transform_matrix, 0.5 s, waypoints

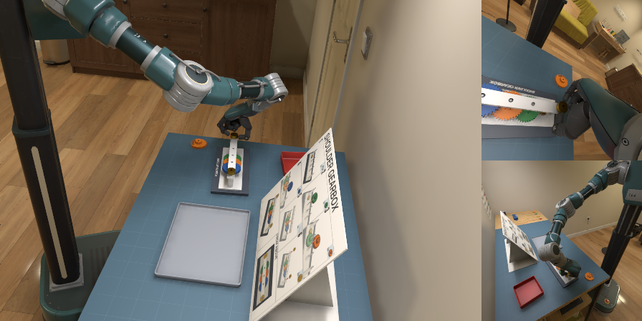R 500 -146 62, -1 0 -100, -75 66 1, 17, tips 17 25 106, 17 69 107, 7 43 74, -10 40 66, -21 39 59. Base. Camera 85 -1275 801, 30 77 -57, 94 -32 7
matrix: -0.659 -0.752 -0.006 0.500 -0.752 0.659 0.003 -0.146 0.002 0.006 -1.000 0.062; gripper: 0.017; thumb: 0.017 0.025 0.106; index: 0.017 0.069 0.107; middle: 0.007 0.043 0.074; ring: -0.010 0.040 0.066; little: -0.021 0.039 0.059
base: 0.000 0.000 0.000

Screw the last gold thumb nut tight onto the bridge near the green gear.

matrix: -0.660 -0.752 -0.007 0.501 -0.752 0.660 -0.001 -0.145 0.005 0.005 -1.000 0.062; gripper: 0.009; thumb: 0.017 0.027 0.107; index: 0.018 0.061 0.108; little: -0.021 0.039 0.060
